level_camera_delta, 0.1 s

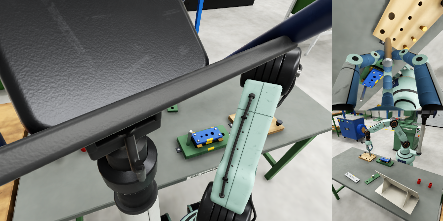R 405 582 631, 1 100 1, 39 1 -92, 14, tips 0 -16 146, 13 9 146, -11 6 145. Base. Camera 759, 2 73 69, 100 -3 0

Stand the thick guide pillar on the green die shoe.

R458491463499500500486t500514493i483489489m515491490 B500500500
